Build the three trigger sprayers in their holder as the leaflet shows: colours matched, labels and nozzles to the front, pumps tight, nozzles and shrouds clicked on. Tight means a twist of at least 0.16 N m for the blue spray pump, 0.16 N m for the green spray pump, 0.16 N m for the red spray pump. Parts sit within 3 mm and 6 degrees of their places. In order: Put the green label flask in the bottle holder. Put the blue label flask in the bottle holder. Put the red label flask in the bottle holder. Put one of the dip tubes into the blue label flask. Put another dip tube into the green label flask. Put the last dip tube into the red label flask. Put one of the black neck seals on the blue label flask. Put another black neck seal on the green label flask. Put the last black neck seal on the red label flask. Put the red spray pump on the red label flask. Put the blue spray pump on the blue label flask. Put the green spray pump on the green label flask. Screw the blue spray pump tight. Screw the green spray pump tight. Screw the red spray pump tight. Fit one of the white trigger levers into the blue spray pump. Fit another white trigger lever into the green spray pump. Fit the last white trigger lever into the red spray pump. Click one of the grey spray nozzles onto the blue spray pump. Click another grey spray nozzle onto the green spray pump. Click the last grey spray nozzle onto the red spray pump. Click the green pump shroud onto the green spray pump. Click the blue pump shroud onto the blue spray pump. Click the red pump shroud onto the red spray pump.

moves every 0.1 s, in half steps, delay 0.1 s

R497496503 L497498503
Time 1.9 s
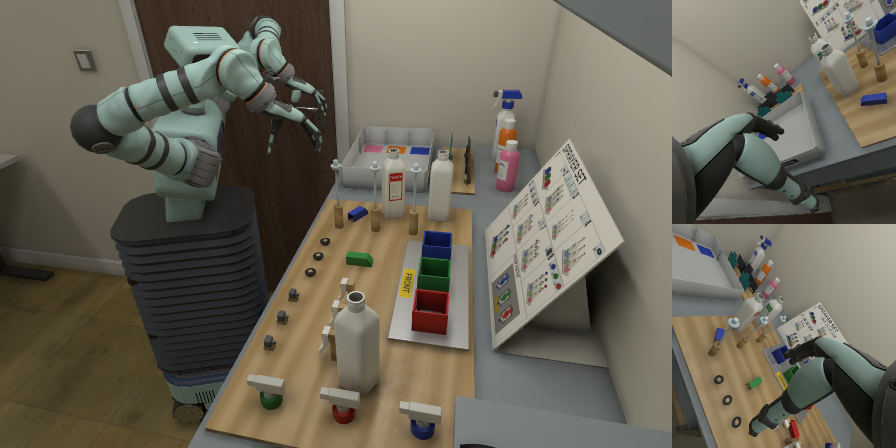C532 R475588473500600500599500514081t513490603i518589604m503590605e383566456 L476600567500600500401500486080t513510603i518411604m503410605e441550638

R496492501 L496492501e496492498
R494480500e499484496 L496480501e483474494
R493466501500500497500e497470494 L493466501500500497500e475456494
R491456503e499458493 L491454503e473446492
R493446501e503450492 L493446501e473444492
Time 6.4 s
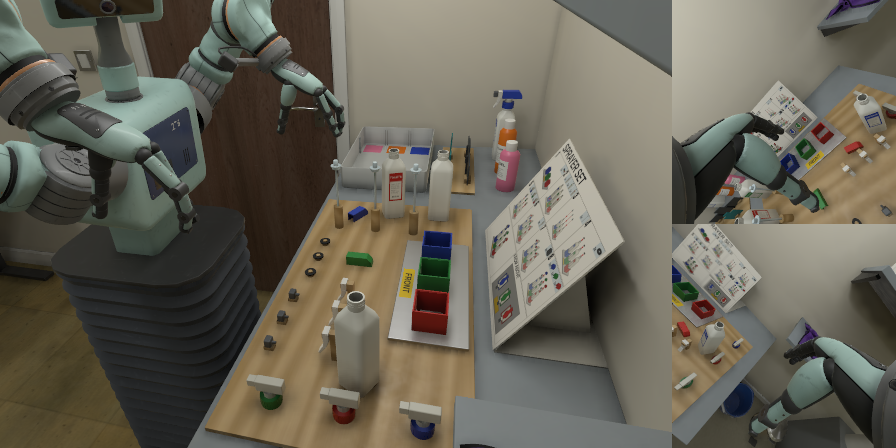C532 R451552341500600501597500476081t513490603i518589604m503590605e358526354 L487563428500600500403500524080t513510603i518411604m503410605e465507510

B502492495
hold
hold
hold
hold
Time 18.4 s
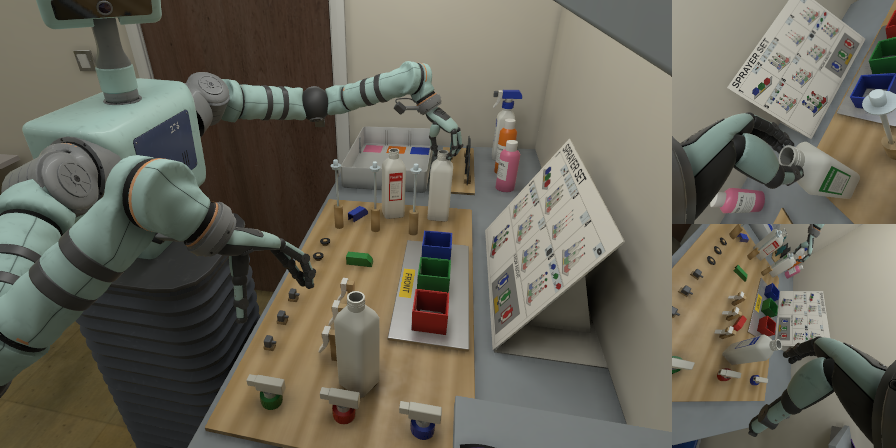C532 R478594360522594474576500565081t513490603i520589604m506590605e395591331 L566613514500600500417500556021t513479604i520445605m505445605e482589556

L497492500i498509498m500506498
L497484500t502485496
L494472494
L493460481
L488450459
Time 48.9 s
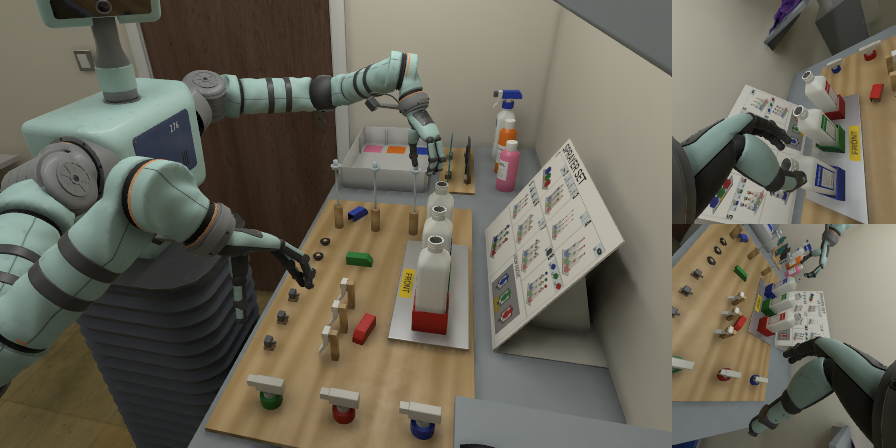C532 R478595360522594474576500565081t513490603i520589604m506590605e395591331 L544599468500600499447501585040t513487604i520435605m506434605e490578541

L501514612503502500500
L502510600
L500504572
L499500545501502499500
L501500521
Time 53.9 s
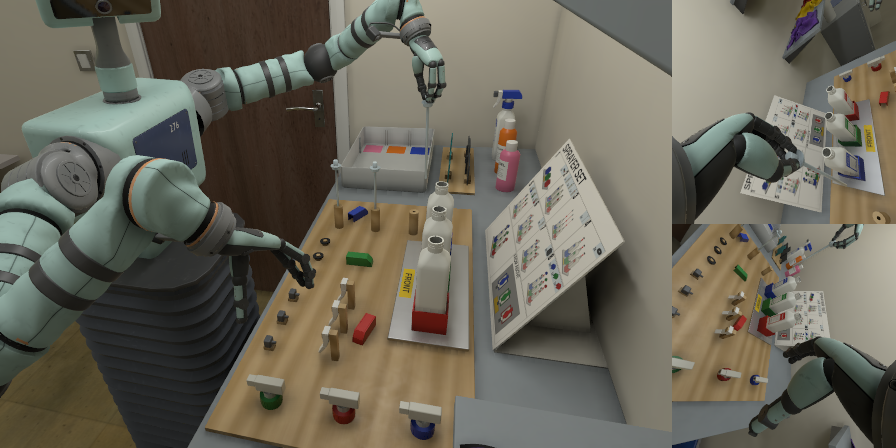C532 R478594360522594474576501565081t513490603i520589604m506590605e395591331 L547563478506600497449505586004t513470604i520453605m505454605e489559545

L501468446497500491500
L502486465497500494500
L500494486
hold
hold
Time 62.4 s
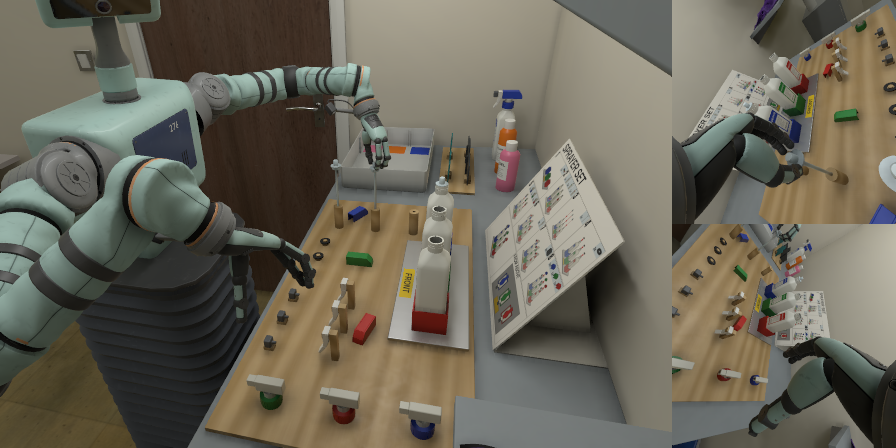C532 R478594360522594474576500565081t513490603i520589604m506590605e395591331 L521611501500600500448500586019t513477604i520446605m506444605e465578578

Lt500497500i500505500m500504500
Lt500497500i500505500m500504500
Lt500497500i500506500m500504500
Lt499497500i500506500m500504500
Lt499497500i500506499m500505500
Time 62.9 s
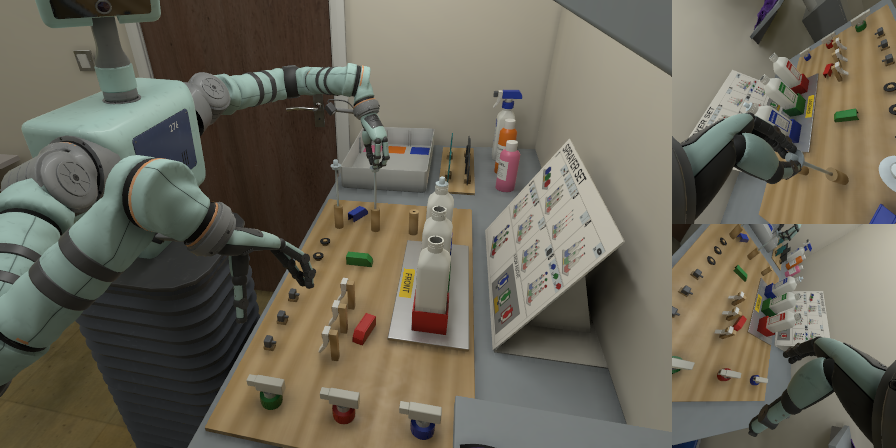C532 R478594360522594474576500565081t513490603i520589604m506590605e395591331 L521611501500600500448500586009t513473604i520453606m506449605e465578578

Lt500496500i499505499m500505500
Lt501500500i499502499m500501500
Lt501495498i499502499m499501499
Lt501491497i499504499m499502498
hold
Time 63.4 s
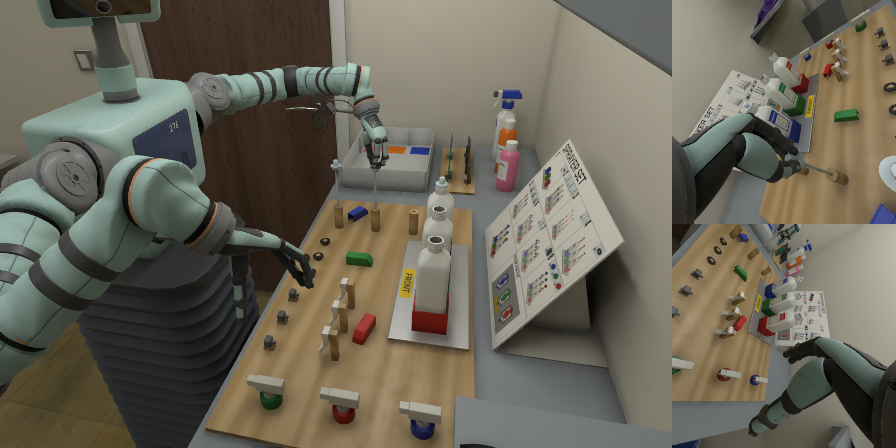C532 R478594360522594474576500565081t513490603i520589604m506590605e395591331 L521611501500600500448500586005t513472604i520456605m505452605e465578578

L497496500m500503499
L497488500
L499476501i499504498m500504498
L499458501
L499442501
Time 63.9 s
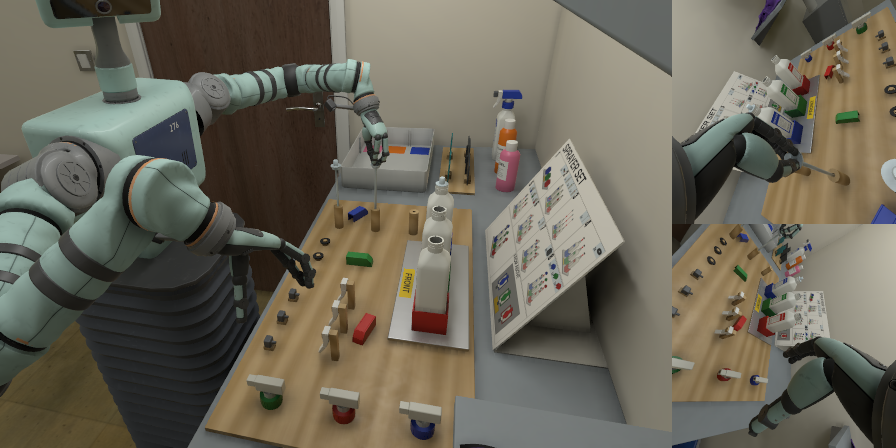C532 R478594360522594474576500565081t513490603i520589604m506590605e395591331 L521608501500600500448500586004t513471604i520457605m505452605e466577578

L497430500
L497424497
L503422486
L509422469499500499500
L518424447497500497500
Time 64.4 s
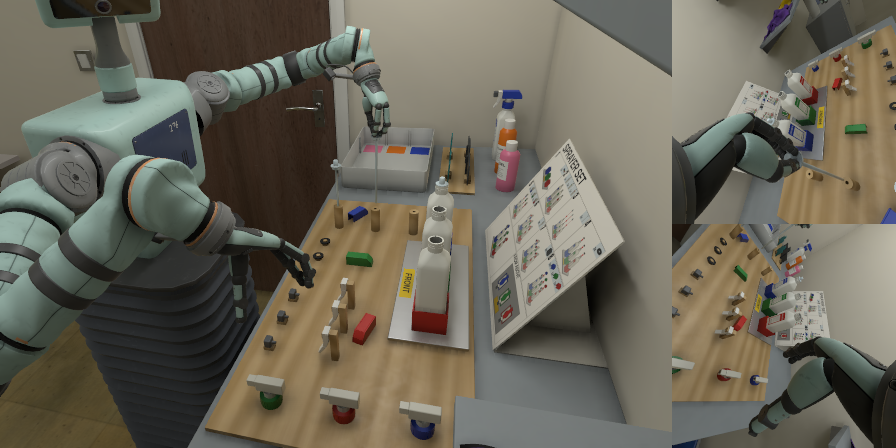C532 R477594360522594474576501565081t513490603i520589604m506590605e395591331 L522588499500600500448500586003t513471604i521457605m505452605e469568576

L524426427496500496500
L529428414497500494500
L531430407497500494500
L529434403496500493500
L531440402496500493500
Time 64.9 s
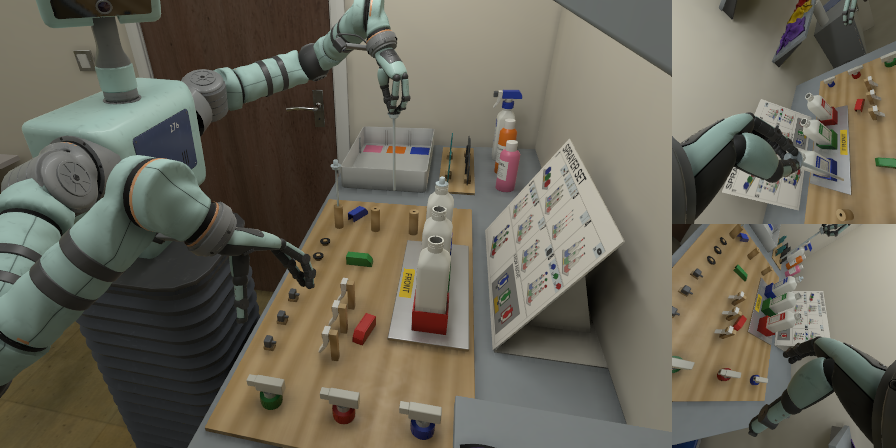C532 R478595360522594474576501565081t513490603i520589604m506590605e395591331 L530569477503600498449503586003t513471604i521457605m505452605e484561557

L532448400496500493500
L534458399496500493500
L532472403496500493500
L529484412495500491500
L521496435
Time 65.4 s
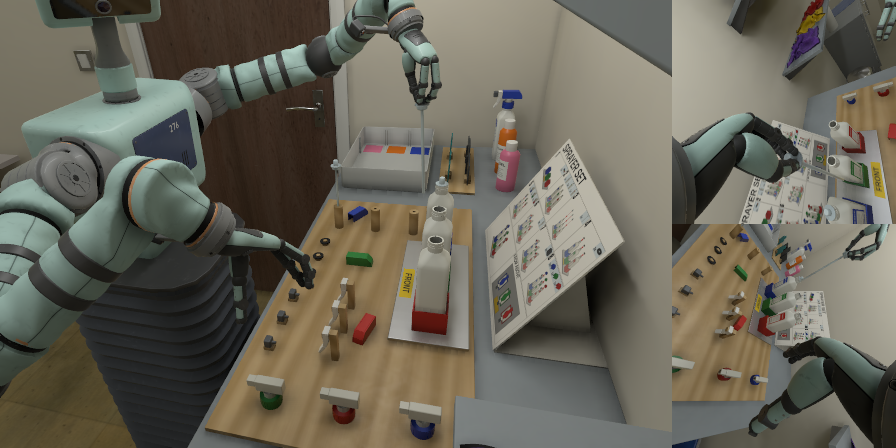C532 R478595360522594474576501565081t513490603i520589604m506590605e395591331 L540558446508600495450508586003t513471604i521457605m505452605e493552523

L514500462496498496500t500493498
L506500486
hold
hold
hold
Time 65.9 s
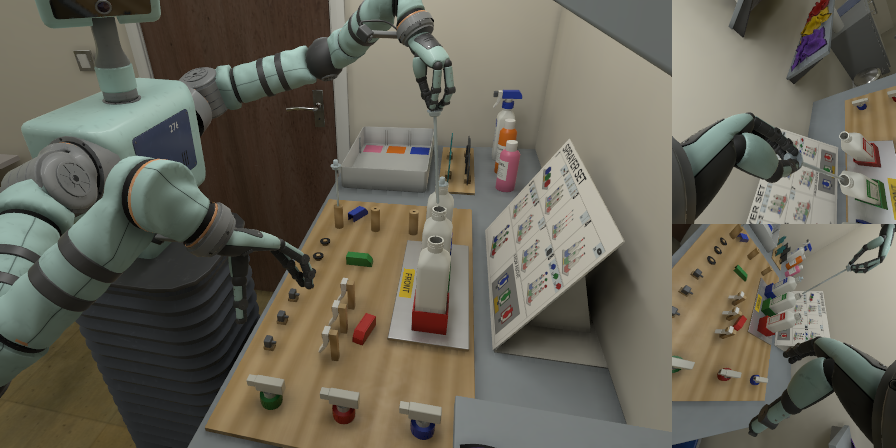C532 R478594360522594474576500565081t513490603i520589604m506590605e395591331 L542558441510599494449510585003t512471604i521457605m505452605e493552518

hold
hold
L497500503500500497500
L497504503
L497510503
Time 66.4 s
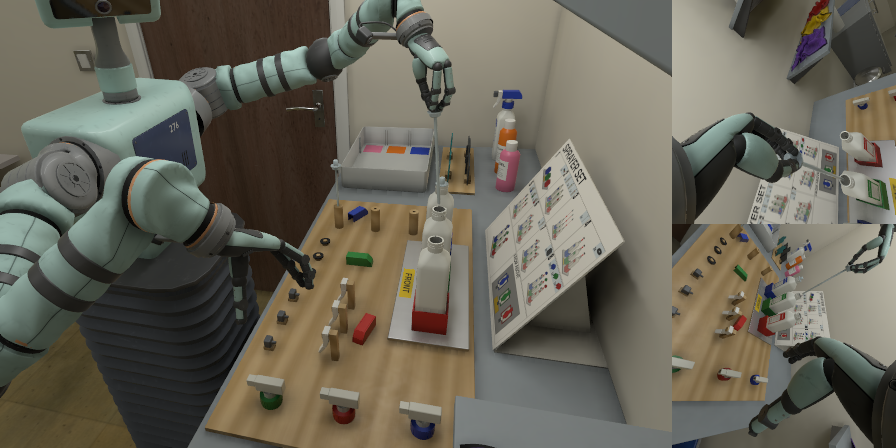C532 R478595360522594474576500565081t513490603i520589604m506590605e395591331 L542558441511599494449511585003t512471604i521457605m505452605e493552519

L499520501
L501538501
L504554499501500501500
L509570497504500504500
L510582496504500507500
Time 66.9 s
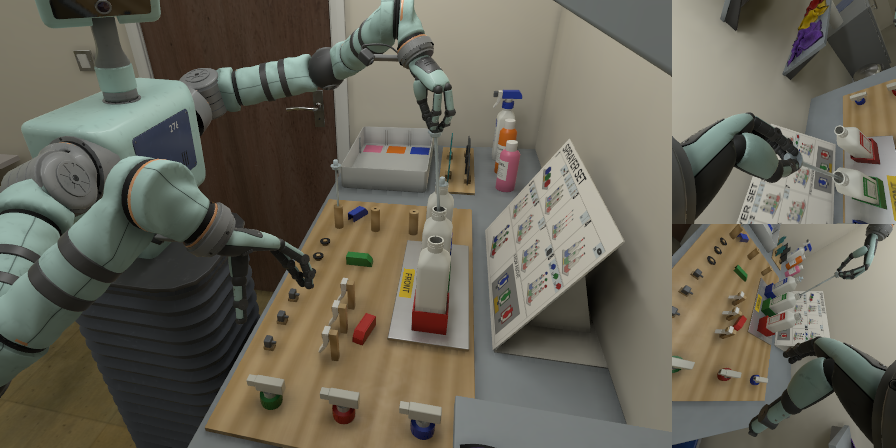C532 R478594360522594474576500565081t513490603i520589604m506590605e395591331 L543572440509599495449509585003t512471604i521457605m505452605e494560520

L510588496504500507500
L509590495504500507500
L509584495503500506500
L507576496503500506500
L506554500504500504500
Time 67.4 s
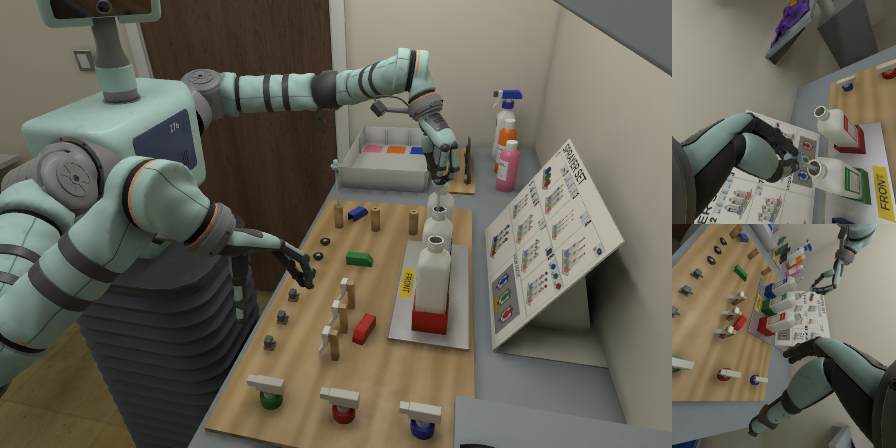C532 R478595360522594474576500565081t513490603i520589604m506590605e395591331 L546594438503600499449503586003t512471604i521457605m505452605e495570518

L503532500
L499512501
L497500503
hold
hold
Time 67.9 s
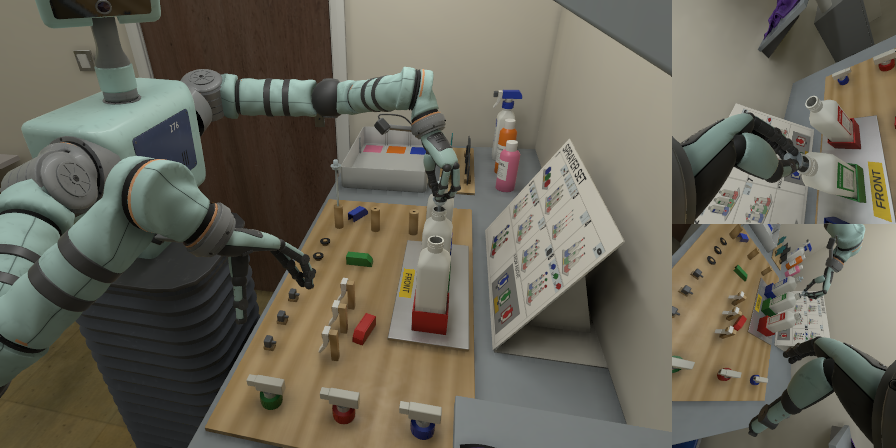C532 R478595360522594474576500565081t513490603i520589604m506590605e395591331 L547601437502600500449501586003t512471604i521457605m505452605e494574516

hold
L500500503
L499502501
L497506503499500501500
L497510503
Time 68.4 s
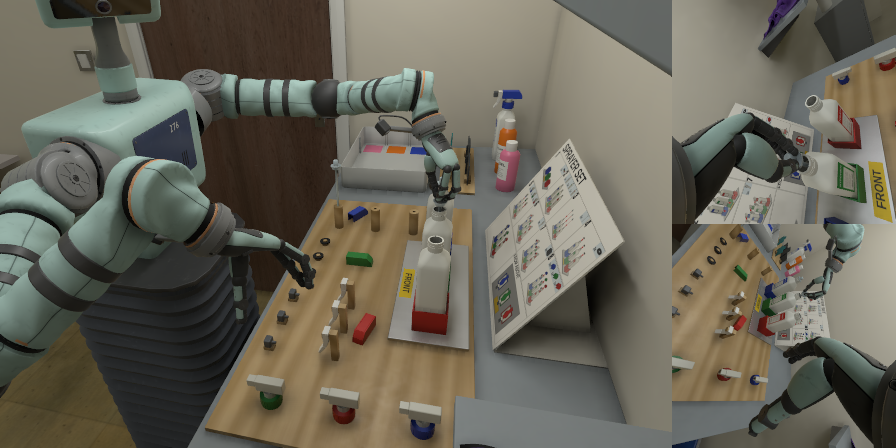C532 R478595360522594474576500565081t513490603i520589604m506590605e395591331 L547602437501600500449501586003t512471604i521457605m505452605e494575516

L497512503
L497512503
L497508503
L497504503
L497502503
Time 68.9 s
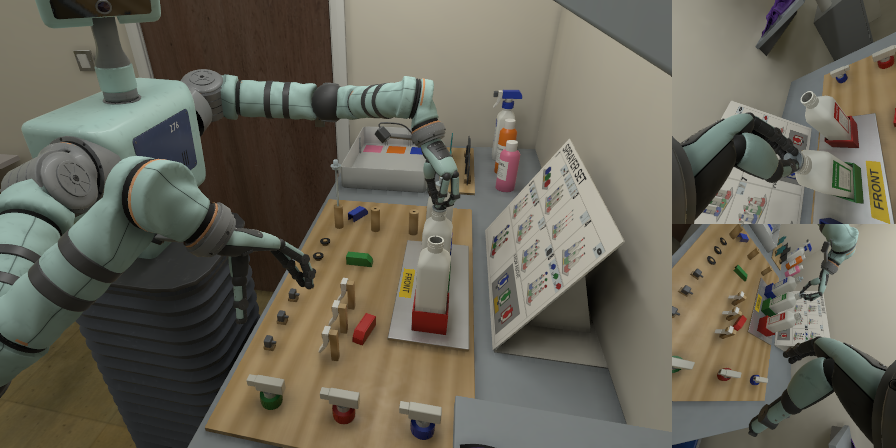C532 R478595360522594474576500565081t513490603i520589604m506590605e395591331 L547605437501600500449501586003t512471604i521457605m505452605e494577517

hold
hold
hold
Lt500496499i499501499m500502499
Lt501500500i500501500m500501500
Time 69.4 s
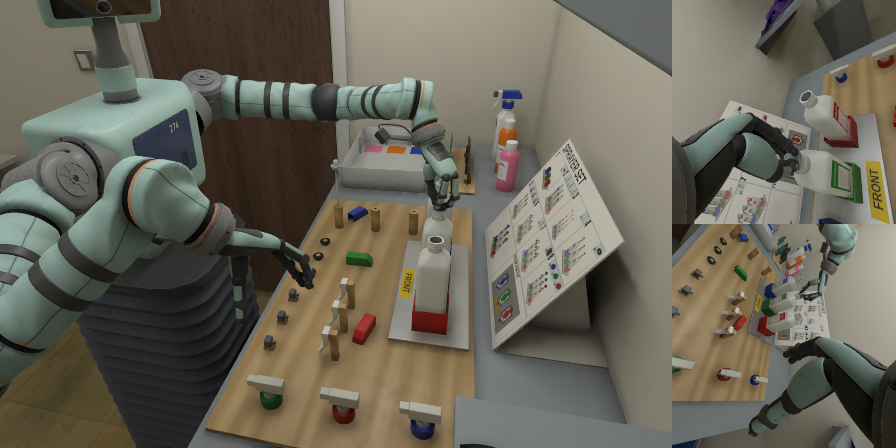C532 R478595360522594474576500565081t513490603i520589604m506590605e395591331 L547606437501600500449501586003t512471604i521457605m505452605e494577517

Lt500501500i500499500m500499500
Lt500502500i500499500m500498500
Lt500502500i500497500m500497500
Lt500503500i500497500m500497500
Lt500508500i500487500m500492500
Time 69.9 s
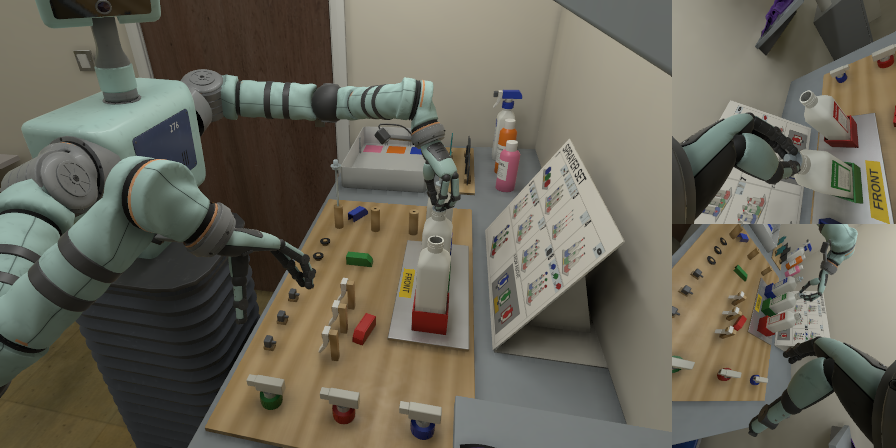C532 R478595360522594474576500565081t513490603i520589604m506590605e395591331 L547606437501600500449501586009t512473604i521455605m505449605e494577517

Lt500507500
Lt500504500
Li499496500
hold
Lm500499500
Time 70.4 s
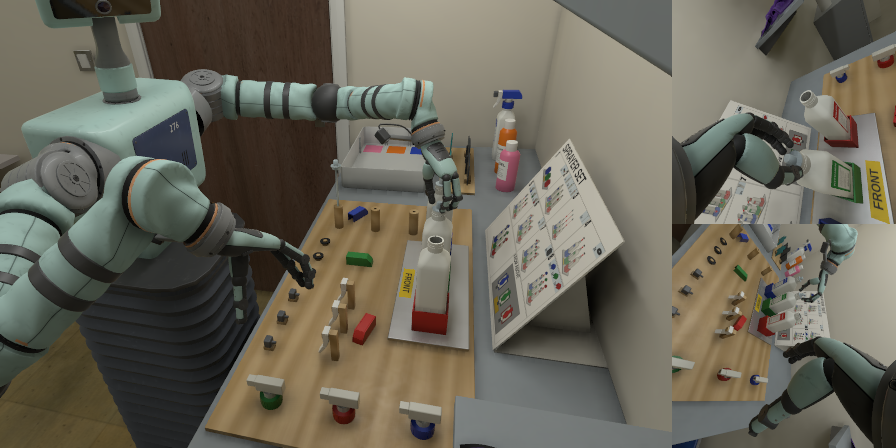C532 R478595360522594474576500565081t513490603i520589604m506590605e395591331 L547606437501600500449501586025t512480604i520442605m505442605e494577517

L498492504
L496484507
L487474518
L474464533
L458462557
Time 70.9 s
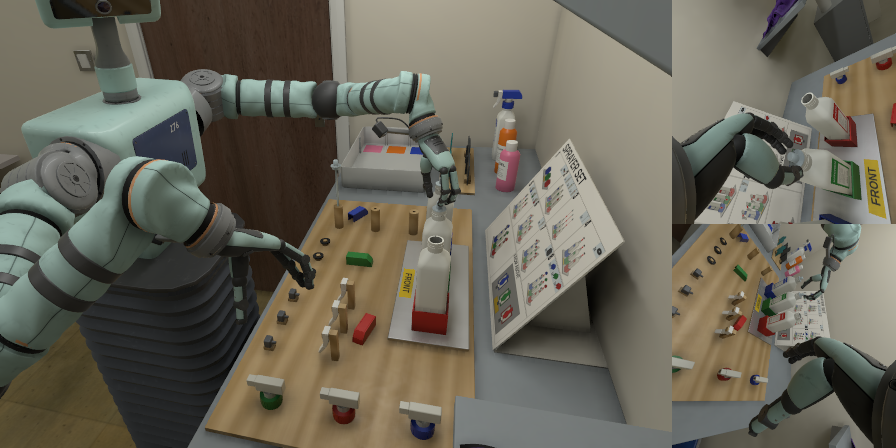C532 R478595360522594474576500565081t513490603i520589604m506590605e395591331 L544601441501600500448501586025t512480604i520442605m505441605e494575522

L444470578
L435482592
L430492597
L428498599
L428504599
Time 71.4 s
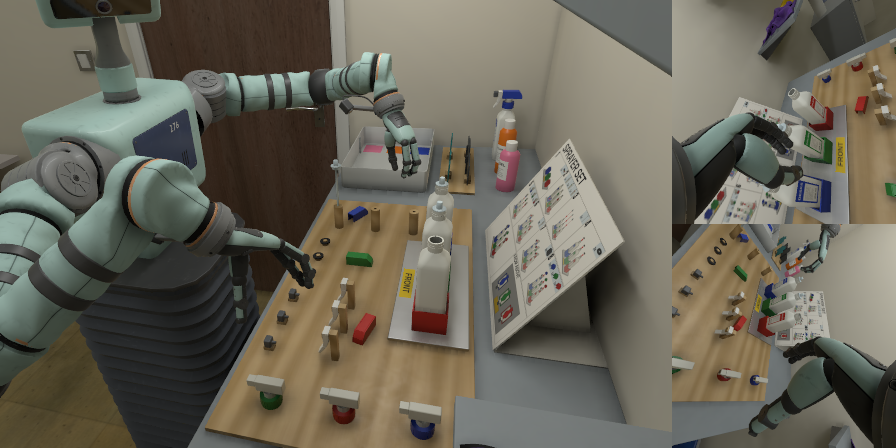C532 R478594360522594474576500565081t513490603i520589604m506590605e395591331 L529597462503600499448502586025t512480604i520442605m505441605e490574544

L428506599501502504500
L428508599
L428510599
L430510597
L431510593e400460578
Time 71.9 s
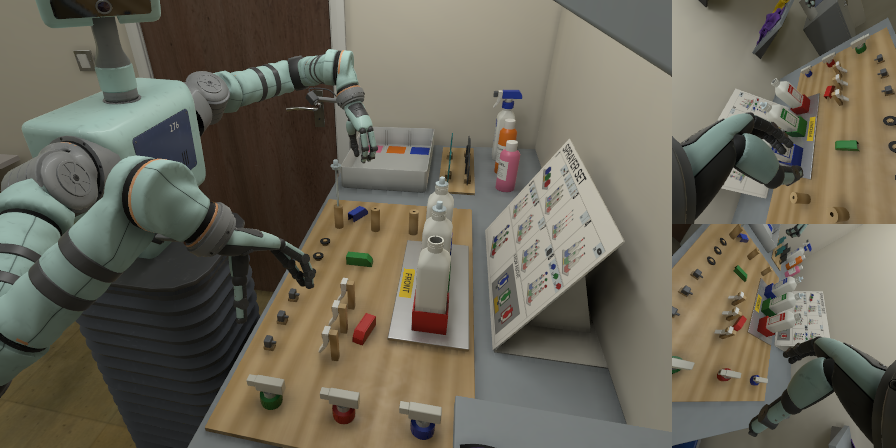C532 R478594360522594474576500565081t513490603i520589604m506590605e395591331 L508600491502600499449502586025t512480604i520442605m505441605e466569578

L436512586
L449510568
L465504544
L480502525
hold
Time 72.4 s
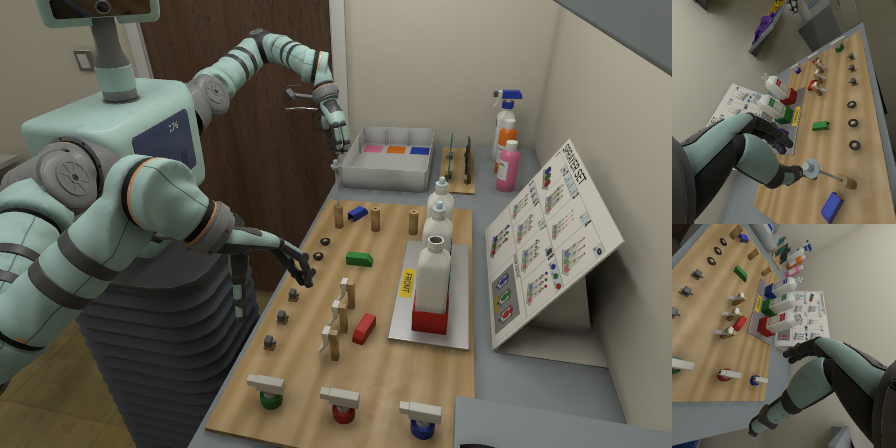C532 R477594360522594474576500565081t513490603i520589604m506590605e396591331 L496602507501600499449501586025t512480604i520442605m505441605e444552588

L497498503501500501500
hold
hold
hold
hold
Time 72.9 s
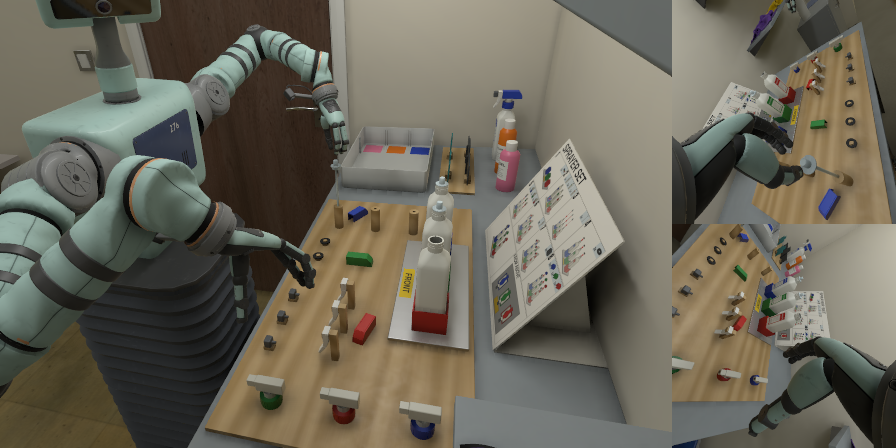C532 R478594360522594474576500565081t513490603i520589604m506590605e396591331 L496603507500600500449500586025t512480604i520442605m505441605e444552588

hold
hold
hold
hold
L500498500
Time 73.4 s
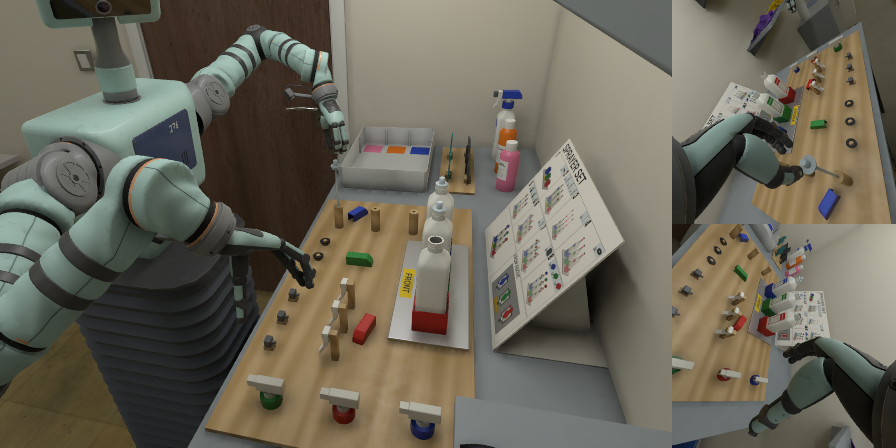C532 R478594360522594474576500565081t513490603i520589604m506590605e396591331 L496603507500600500449500586025t512480604i520442605m505441605e444552588

hold
hold
hold
L497502500
L497508500
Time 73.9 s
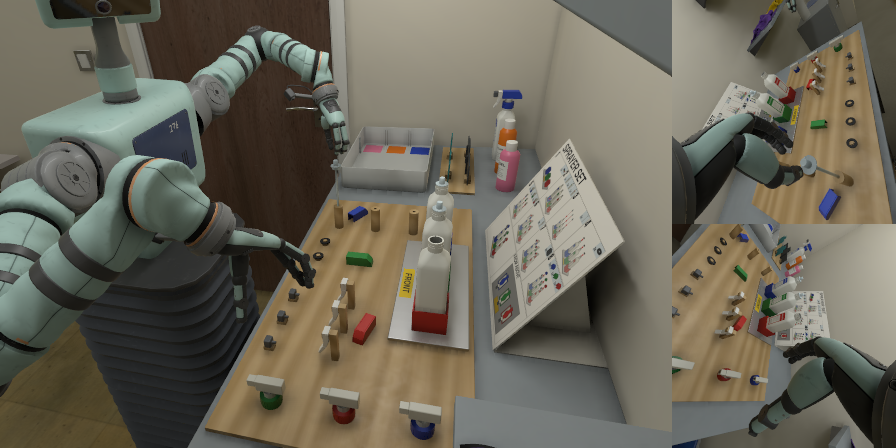C532 R478594360522594474576500565081t513490603i520589604m506590605e396591331 L496603507500600500449500586025t512480604i520442605m505441605e444552588

L500516500
L500524500
L499526501
L499524501
L497516500
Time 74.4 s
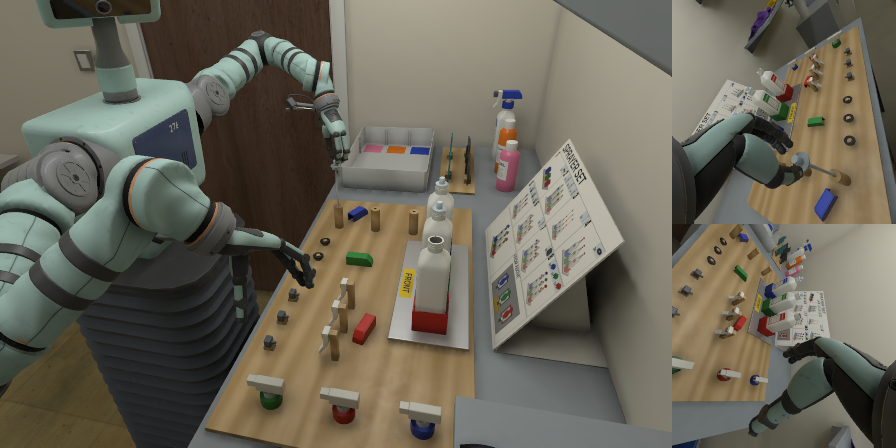C532 R478594360522594474576500565081t513490603i520589604m506590605e396591331 L497609507500600500449500586025t512480604i520442605m505441605e446556588

L497508500
hold
L499500501
hold
hold
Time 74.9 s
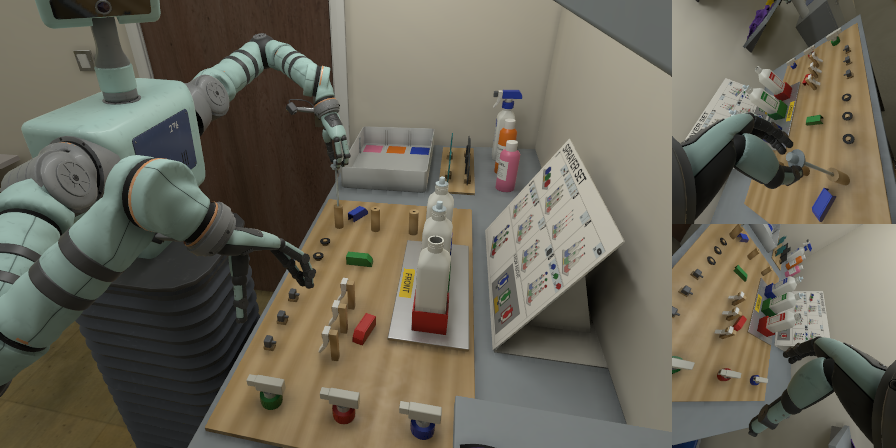C532 R478594360522594474576500565081t513490603i520589604m506590605e396591331 L497611507500600500449500586025t512480604i520442605m505441605e446558588

Lt500498500i500502500m500502500
Lt500496500i500504500m500504500
Li500504500m500504500
Lt500496500i500504500m500504500
Lt500497500i500505500m500504500
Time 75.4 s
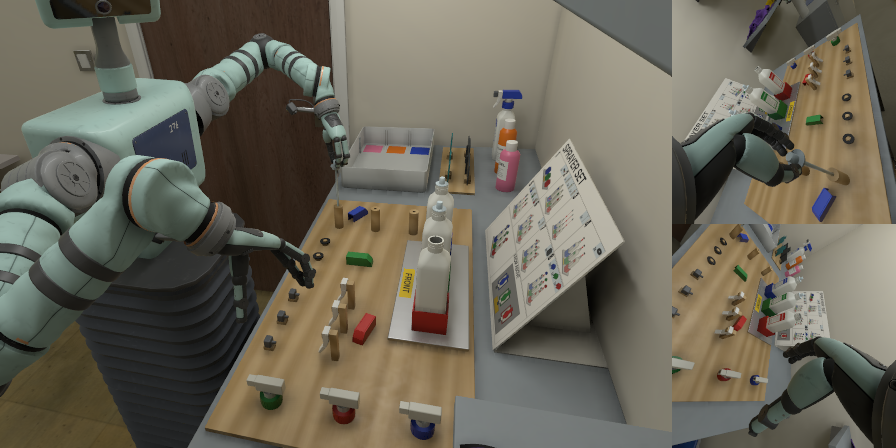C532 R478594360522594474576500565081t513490603i520589604m506590605e396591331 L497611507500600500449500586017t512476604i520446605m505445605e446558588

Lt500497500m500504500
Lt500497500i500505500m500504500
Lt500496500i500505500m500505500
Lt500498500i501500500m500505500
Lt500501500i500499500m500505500
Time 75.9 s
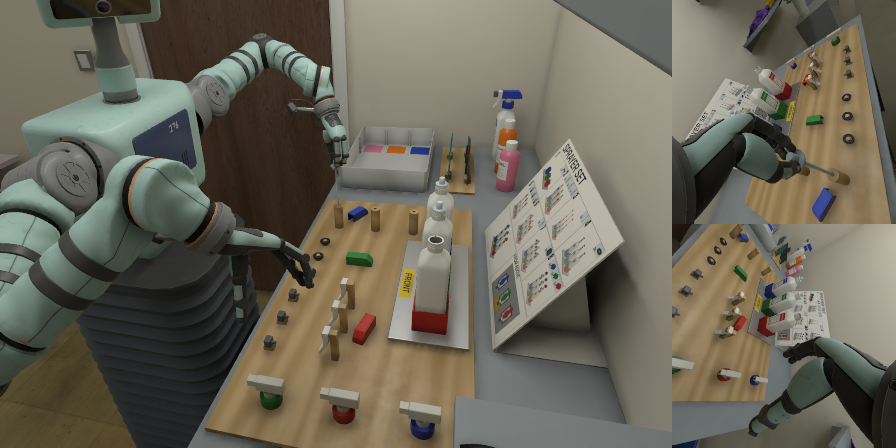C532 R478594360522594474576500565081t513490603i520589604m506590605e396591331 L497611507500600500449500586009t512473605i520451606m505451605e446558588

Lm500505500
Lm500505500
Lt501496499i500503499m500500499
Lt501491498i499505498m500501498
Lt501490498
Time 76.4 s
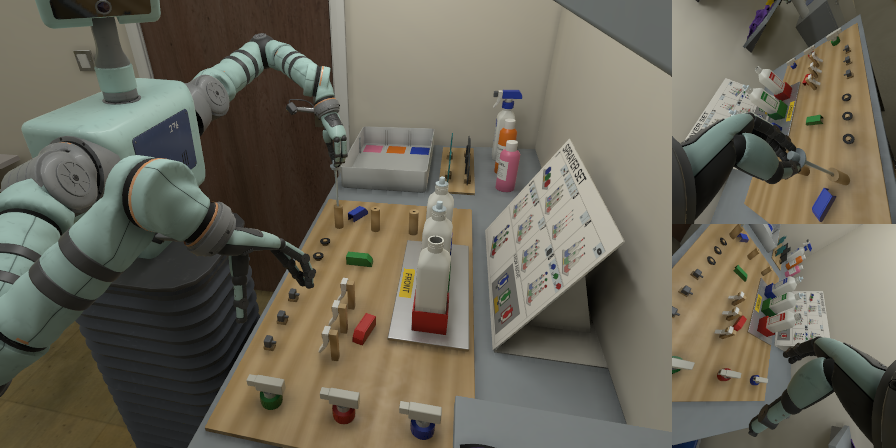C532 R478594360522594474576500565081t513490603i520589604m506590605e396591331 L497611507500600500449500586006t513473604i520451605m505457605e446558588

Lt501492498i499504499
L497496500t501494499i499505499
L497488500i499506499m500501500
L497476500i499507498m500502500
L499460501t502493498
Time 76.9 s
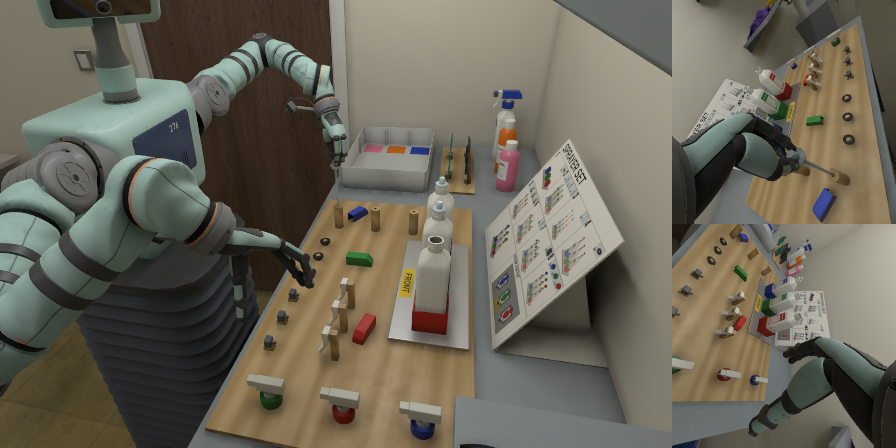C532 R478594360522594474576500565081t513490603i520589604m506590605e396591331 L497610507500600500449500586003t512470604i520451606m505457604e446557588

L499446501
L496434501
L499428499
L505428487499498501500
L511432473499494501500
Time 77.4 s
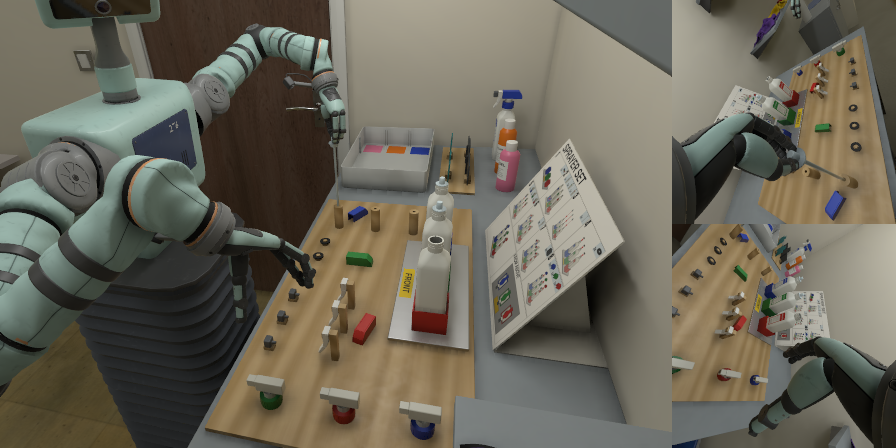C532 R477594360522594474576500565081t513490603i520589604m506590605e396591331 L497594506500600500449500586002t512470604i520452606m505458604e444551587

L521438452497490500500
L530442430496488498500
L535444415497486497500
L538446406497484497500
L538450403497484497500
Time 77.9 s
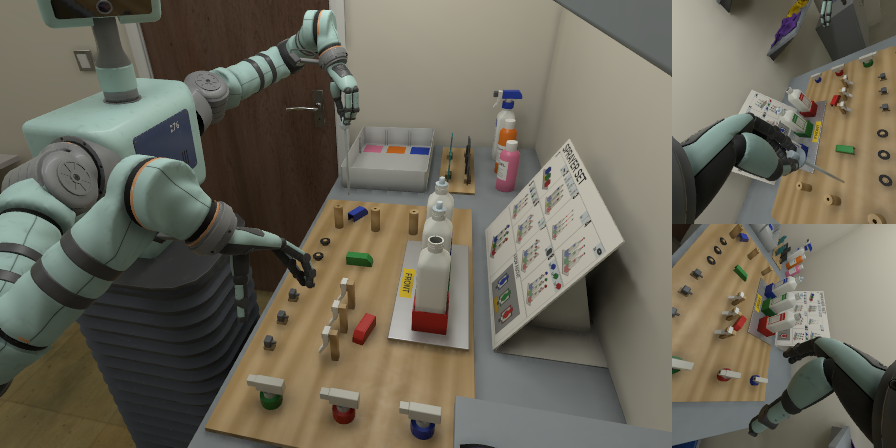C532 R478594361522594474576501565081t513490603i520589604m506590605e396591331 L505578489500600498440502580002t512470604i520452606m505458604e467560576

L536452402496484496500
L538454403496484496500
L539456405496484496500
L542460402493484496500i498507498
L542464402493484496500
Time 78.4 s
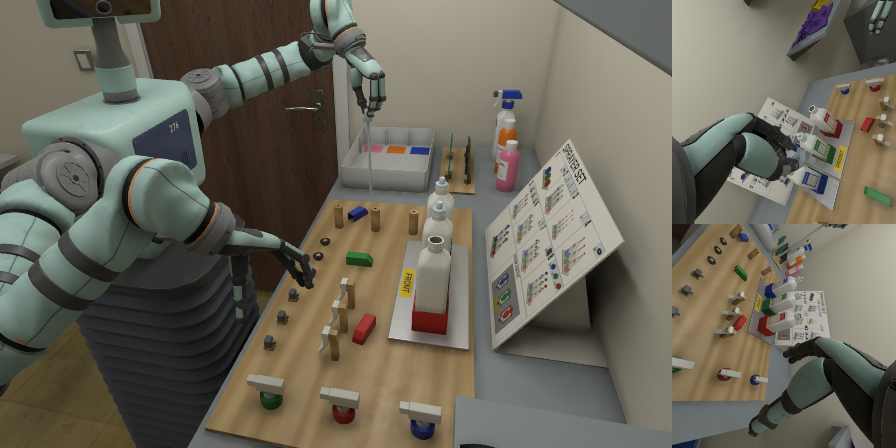C532 R478594360522594474576501565081t513490603i520589604m506590605e395591331 L518564458502600495427505569002t512470604i520451606m505458604e488552543

L542468402494484494500
L544472401494484494500
L545478399494482494500
L544484401494482494500
L539492408494484494500
